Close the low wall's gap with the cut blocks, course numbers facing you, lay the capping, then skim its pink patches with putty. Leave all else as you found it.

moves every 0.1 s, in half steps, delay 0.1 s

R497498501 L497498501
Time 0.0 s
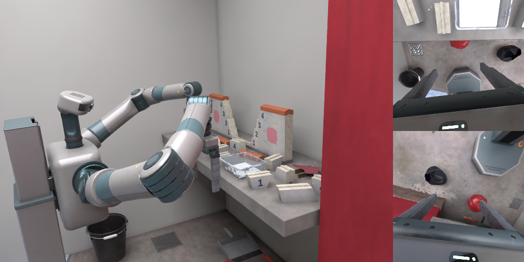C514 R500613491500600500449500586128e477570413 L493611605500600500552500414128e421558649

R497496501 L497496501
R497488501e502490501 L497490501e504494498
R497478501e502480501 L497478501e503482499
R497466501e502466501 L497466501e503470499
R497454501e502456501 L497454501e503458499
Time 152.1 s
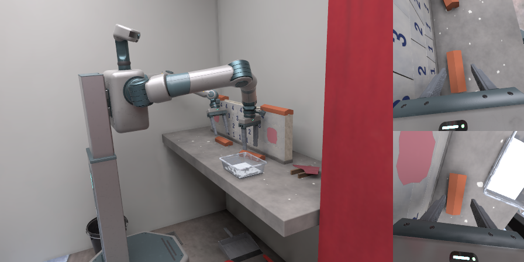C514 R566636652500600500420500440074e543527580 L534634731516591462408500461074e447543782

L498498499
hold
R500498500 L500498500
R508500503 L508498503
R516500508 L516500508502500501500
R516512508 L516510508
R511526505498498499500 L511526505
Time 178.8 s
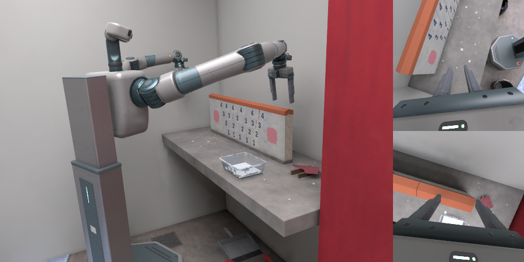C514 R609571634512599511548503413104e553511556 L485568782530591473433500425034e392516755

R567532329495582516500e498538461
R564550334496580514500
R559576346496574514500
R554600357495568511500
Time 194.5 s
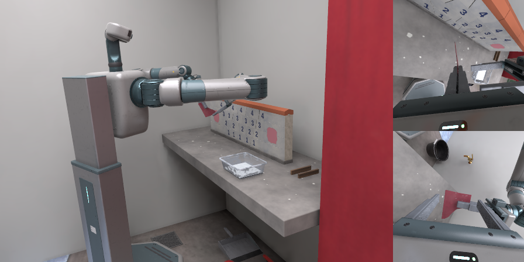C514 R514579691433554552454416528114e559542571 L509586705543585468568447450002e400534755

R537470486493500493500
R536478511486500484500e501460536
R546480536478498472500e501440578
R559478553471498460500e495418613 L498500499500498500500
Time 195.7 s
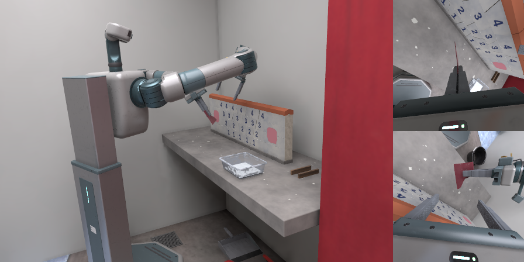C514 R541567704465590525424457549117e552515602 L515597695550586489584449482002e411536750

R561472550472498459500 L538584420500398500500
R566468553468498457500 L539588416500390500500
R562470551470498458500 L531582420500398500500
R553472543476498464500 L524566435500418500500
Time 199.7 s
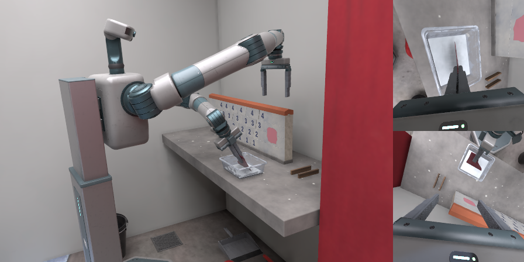C514 R592560611501600500433501574117e550503537 L548636600546587520580450534002e484563663

R493498338e496508349 L504508505
R494498348e490514362 L511502509
R496500375501500503500e489516389 L515492510
R496500408 L514476508
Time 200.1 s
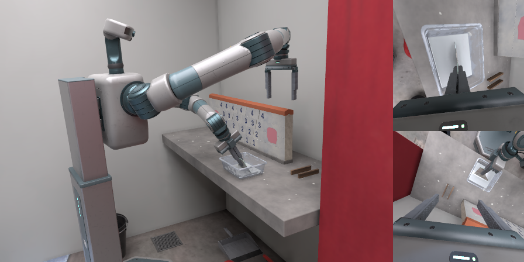C514 R592559586501600500433501574117e550503512 L549639600547586520579449534002e484565663

R496498446 L506454506
L498430503
L487418499
L480414494
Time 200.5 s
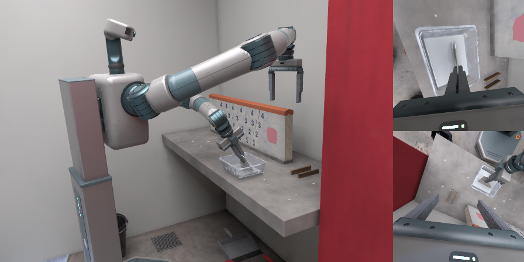C514 R592560574500600501433499574117e548505501 L551634601546587520580450534002e484561664

L479420492
L484434495
L503456511
L526476530502500497500
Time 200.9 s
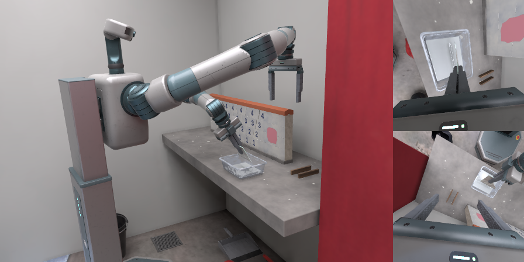C514 R592559573500600500433500574117e548505501 L548622600546587520580450534002e485554665

L563492561503498492500
L596500588505498489500
L623504612504498486500
L635504624505500484500
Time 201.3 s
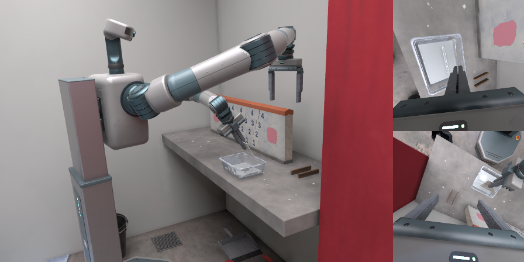C514 R592559573500600500433500574117e548505501 L555620607548585521578448534002e484552668

L639504629505500484500
R496498500 L633504626507500485500
L611502605506500487500
L582500580505500489500
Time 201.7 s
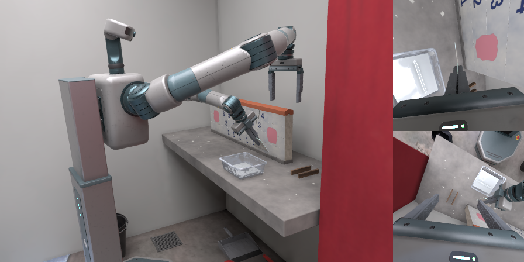C514 R592559574500600500433500574117e548505501 L576621625553581523574442533002e483553671

L549498550
hold
hold
hold
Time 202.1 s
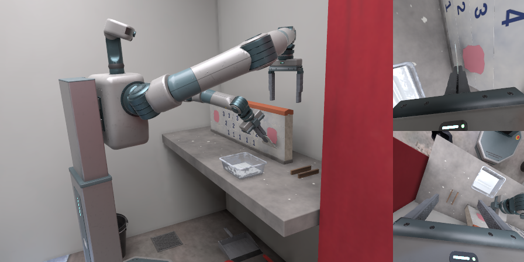C514 R592560573500600500433500574117e548505501 L587621636557579525572438532002e483554671

hold
hold
hold
hold
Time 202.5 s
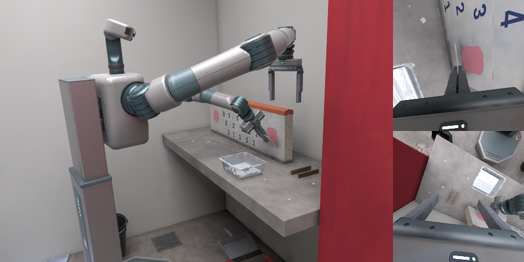C514 R592559573500600500433500574117e548505501 L587621636557578525572438532002e483554671

R494496501
hold
hold
L502498501
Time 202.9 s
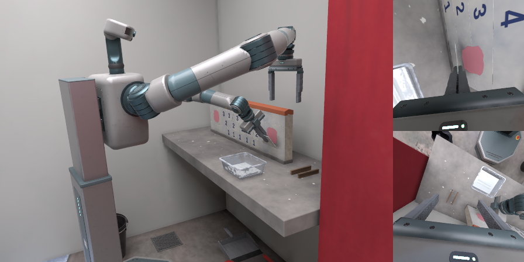C514 R592559573500600500433500574117e548505501 L587621636557578525572438532002e483554671

L510498506
L514498508500502500500
L512498507
L508498505
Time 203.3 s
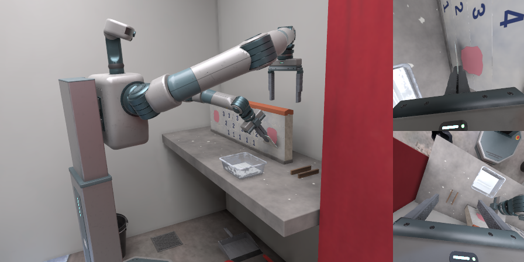C514 R591559573500600500433500574117e548504501 L589621637557578525572438532002e483554670

L505498503
L505492503
L507484504
L505472503
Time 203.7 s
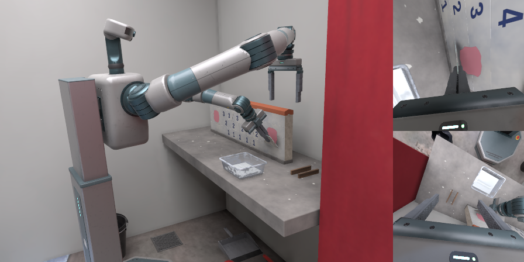C514 R591559573500600500433500574117e548504501 L590621637556579525572439531002e483554670

L502460504
L502452504
L501448506
R496498502 L501446506
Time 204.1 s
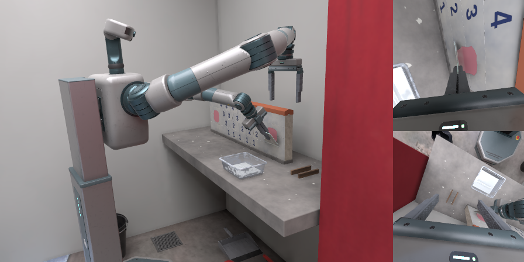C514 R592559573500600500433500574117e548505501 L590617637556580524573440532002e483551670

L504446505
L504446505
L502446504
L502446504
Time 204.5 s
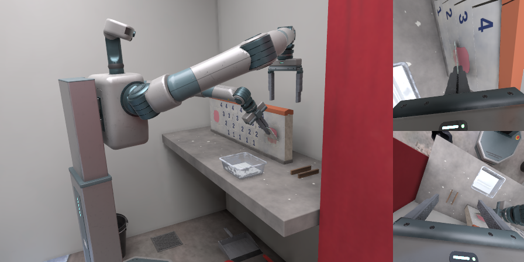C514 R591559574500600500433500574117e548505501 L590610637555580524573440532002e483547670

L502446504
L504446505
L503444507
L503448507
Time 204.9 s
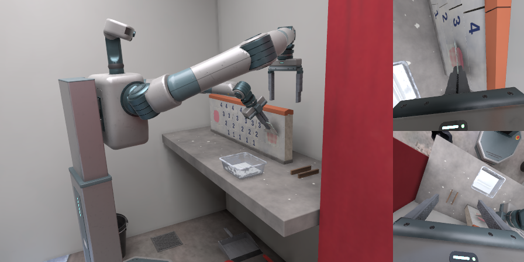C514 R591559574500600500433500574117e548505501 L590603637555580524573440532002e483543671

L501454506
hold
L504486505
L504508505
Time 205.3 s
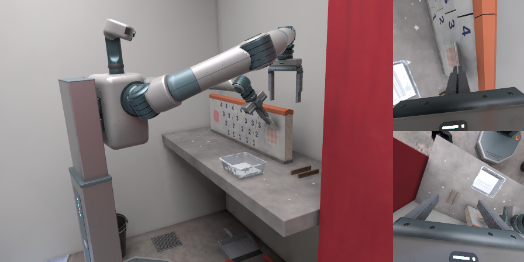C514 R591559574500600500433500574117e548505501 L590597637555580524573440532002e483539671

L504524505
L504538505
L504548505
L503548507
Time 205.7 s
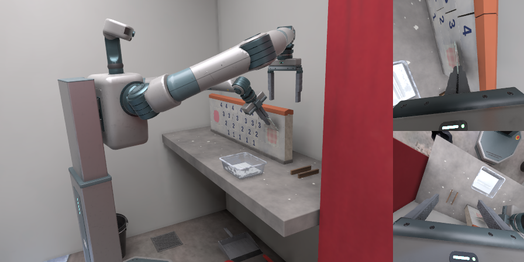C514 R591559573500600500433500574117e548505501 L590599637556579524573439531002e483541671

L503550507
L503548507
L503548507
L503548507
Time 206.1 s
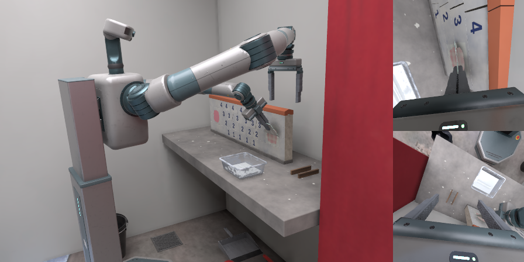C514 R591559574500600500433500574117e548505501 L590606637556579524573439531002e483545670

L504550505
L504548505
L504548505
L503546507
